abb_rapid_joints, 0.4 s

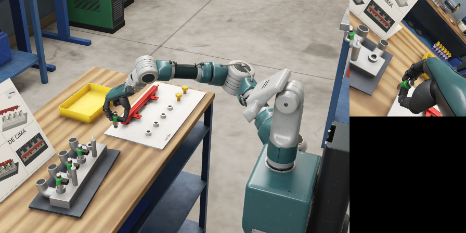R joints 108 50 -93 88 79 -70 36, 649 -214 120, 1 -1 -100, 100 7 1, 29, tips 15 24 124, 24 68 126, 6 69 125, -10 43 56, -22 42 51. Torso joints 512. Base. Camera -79 1056 1053, 32 -78 -54, -92 -38 1
MoveAbsJ [107.6,49.8,-92.9,87.7,79.1,-70.3,36.1], vmax, fine, tool0;
g_MoveTo 29.4;
Set_thumb [14.7,23.7,124.2];
Set_index [24.3,67.5,125.6];
Set_middle [6.0,68.5,125.1];
Set_ring [-10.1,43.1,55.6];
Set_little [-22.0,42.1,51.3];
Set_torso [512.0];
Set_base [0.0,0.0,0.0];

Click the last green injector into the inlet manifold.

MoveAbsJ [107.1,36.4,-92.4,79.1,78.6,-69.8,38.4], vmax, fine, tool0;
g_MoveTo 14.5;
Set_thumb [18.3,52.7,115.2];
Set_index [21.7,52.3,121.4];
Set_middle [5.8,56.2,120.5];
Set_ring [-10.2,43.5,55.3];
Set_little [-21.5,41.6,51.7];
Set_base [0.0,0.1,0.0];
